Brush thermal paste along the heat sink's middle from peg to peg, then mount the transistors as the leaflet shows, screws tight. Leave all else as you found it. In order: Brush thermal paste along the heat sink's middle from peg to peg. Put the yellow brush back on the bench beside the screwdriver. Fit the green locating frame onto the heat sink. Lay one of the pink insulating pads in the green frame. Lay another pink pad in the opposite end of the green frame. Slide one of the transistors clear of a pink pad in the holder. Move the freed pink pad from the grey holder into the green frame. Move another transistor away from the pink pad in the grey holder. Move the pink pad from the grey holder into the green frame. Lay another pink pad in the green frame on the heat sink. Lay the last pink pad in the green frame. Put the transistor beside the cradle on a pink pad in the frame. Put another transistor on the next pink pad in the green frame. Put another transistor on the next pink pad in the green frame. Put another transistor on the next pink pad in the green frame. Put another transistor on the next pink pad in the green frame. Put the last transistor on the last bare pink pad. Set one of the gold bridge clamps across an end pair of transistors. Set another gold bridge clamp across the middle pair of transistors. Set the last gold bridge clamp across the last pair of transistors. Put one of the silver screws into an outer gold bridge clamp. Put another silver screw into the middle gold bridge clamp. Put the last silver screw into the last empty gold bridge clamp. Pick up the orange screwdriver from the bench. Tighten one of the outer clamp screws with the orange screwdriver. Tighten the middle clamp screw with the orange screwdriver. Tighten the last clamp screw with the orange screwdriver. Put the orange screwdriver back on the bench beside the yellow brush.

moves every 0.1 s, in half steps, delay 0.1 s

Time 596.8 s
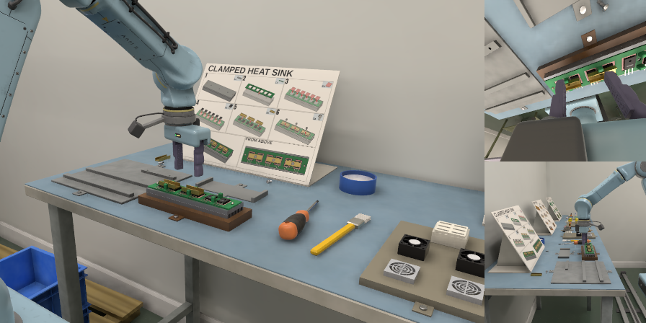C516 R465564467500600500563500422055e421469413

R470510610502554500500
R472510612502554502500
R472512612502554502500
R470512612502556500500
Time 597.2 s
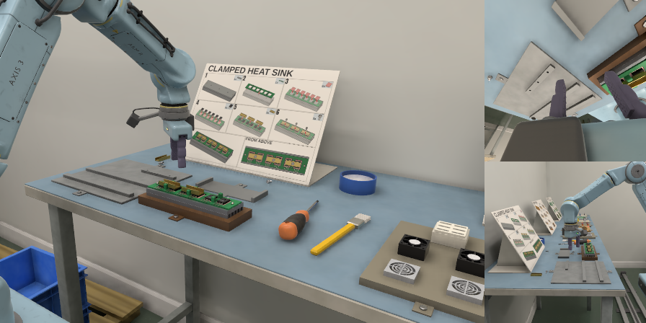C516 R459566491499600500527500404055e421477429

R468510611502556500500
R470508612502554500500
R470510612502554500500
R470510614504554500500
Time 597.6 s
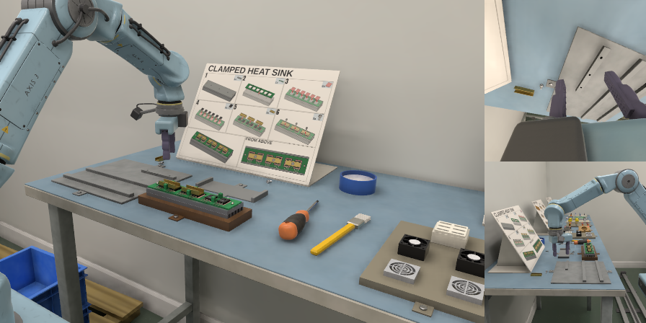C516 R453568516500600501485501401055e418488447

R470510612504554500500
R472508602502550500500
R477508588502542500500
R483508564502530500500
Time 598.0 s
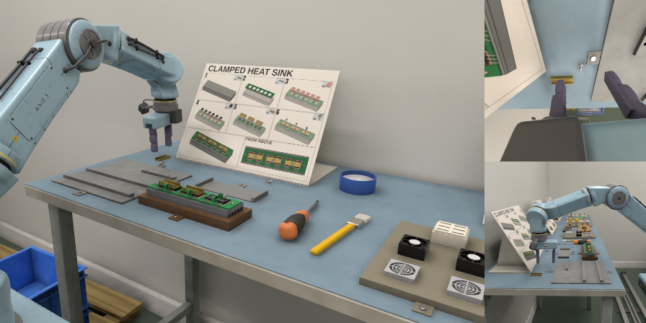C516 R447570538500600501450501414055e415504463

R489508540502520500500
R498508518
R500510506
R502506500
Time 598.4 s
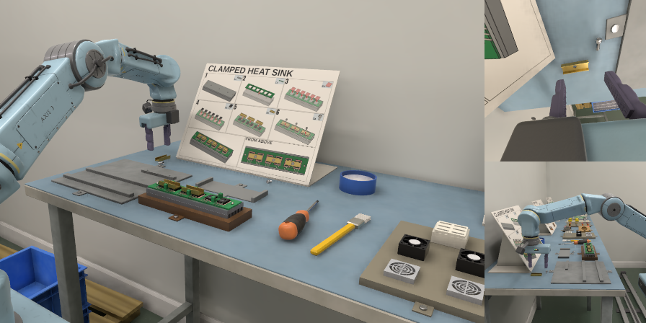C516 R446572543501600502442502419055e415510467

R500504500
hold
hold
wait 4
R502506500
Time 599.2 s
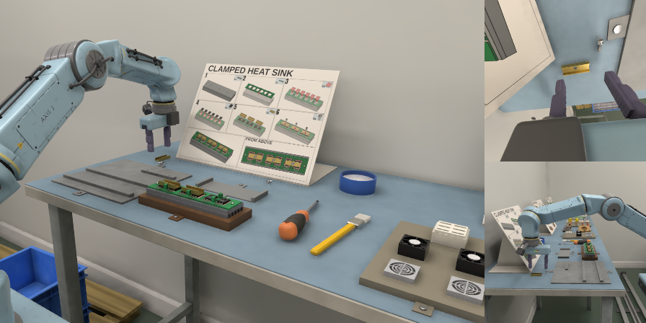C516 R446573543501600502442502418055e415510467

R504514502
R506524504
R506528506
R504526504502500498500
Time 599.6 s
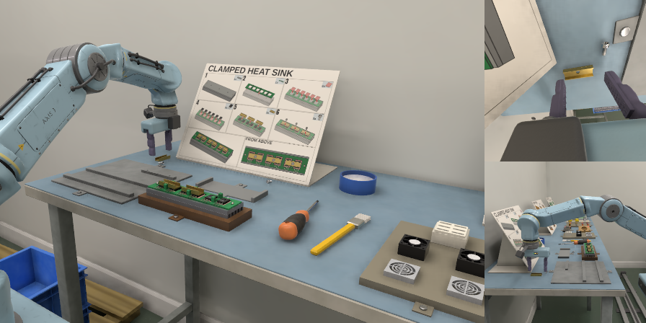C516 R447577544501600502442502418055e415512468

R502520502
R500510500
R500508500
hold
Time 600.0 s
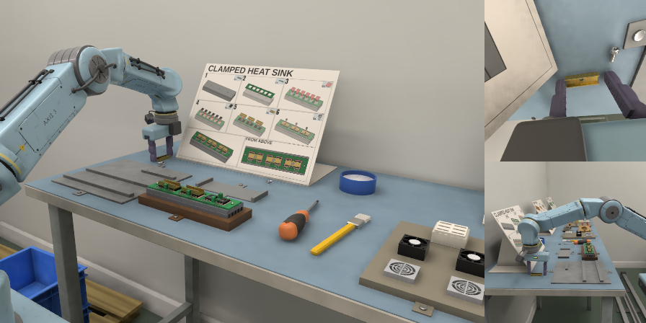C516 R447580544501600503442503418055e415513468

hold
R500500502500500500488
hold
R502500500
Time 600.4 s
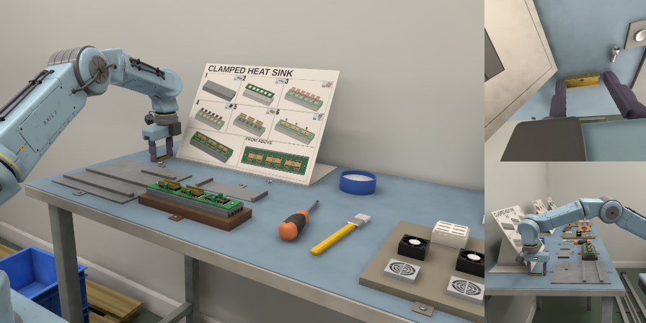C516 R447580544501600503442503418046e415513469

hold
R500500500500500500494
hold
hold
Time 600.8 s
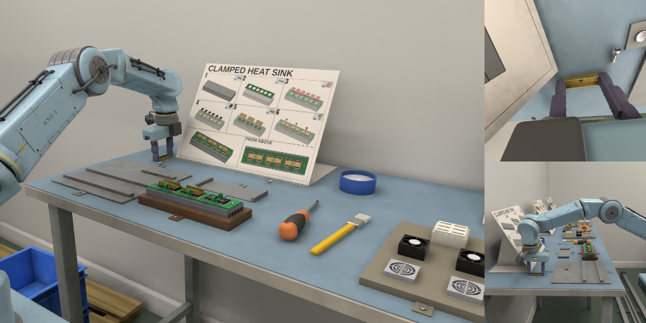C516 R448580544501600503442503418046e415513469

hold
R500488500
R500474498
R500456494
R504450490500496500500
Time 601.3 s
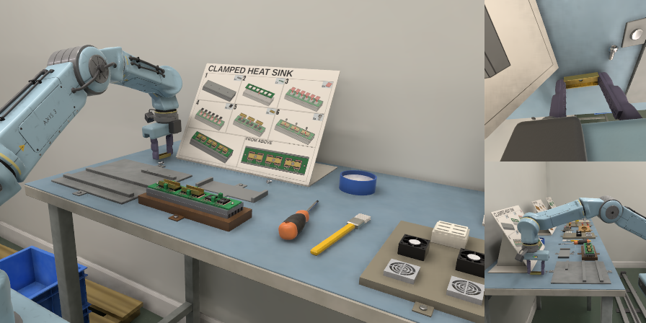C516 R448577544501600503442503418046e415511468

R510460472498488500500
R519478450498478500500
R525488426498468500500e519432444
R532490409498460502500e523426430
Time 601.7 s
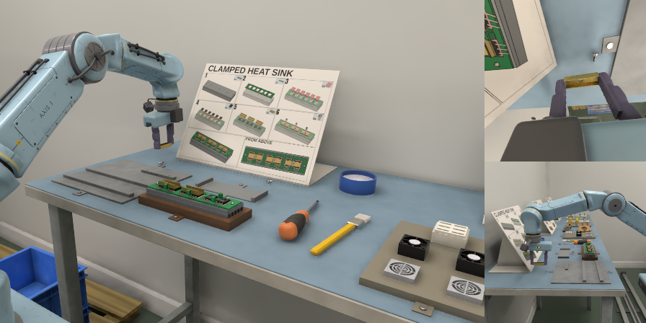C516 R450569536501600503453503412046e417500459

R538492399498456502500e523428426
R538492395498454500500e521434424
R538492393498454500500
R538492393498454500500
